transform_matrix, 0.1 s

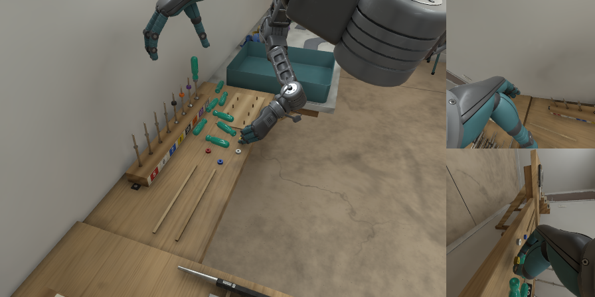R 294 -115 24, 56 -51 -65, 67 74 0, 6, tips 15 31 124, 16 61 126, 7 44 69, -10 41 61. L 514 -7 422, 0 0 -100, -100 0 0, 96, tips 15 12 123, 21 -106 124, 4 -106 125, -13 -107 122. Base. Camera 669 602 667, -30 -70 -65, -92 39 0
right matrix: -0.479 0.673 0.564 0.294 0.439 0.740 -0.509 -0.115 -0.760 0.004 -0.650 0.024; gripper: 0.006; thumb: 0.015 0.031 0.124; index: 0.016 0.061 0.126; middle: 0.007 0.044 0.069; ring: -0.010 0.041 0.061
left matrix: 0.000 -1.000 0.000 0.514 -1.000 0.000 0.000 -0.007 0.000 0.000 -1.000 0.422; gripper: 0.096; thumb: 0.015 0.012 0.123; index: 0.021 -0.106 0.124; middle: 0.004 -0.106 0.125; ring: -0.013 -0.107 0.122
base: 0.000 0.000 0.000

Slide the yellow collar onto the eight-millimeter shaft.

right matrix: -0.479 0.673 0.564 0.317 0.439 0.740 -0.510 -0.125 -0.760 0.003 -0.650 0.071; gripper: 0.000; thumb: 0.016 0.036 0.123; index: 0.016 0.056 0.124
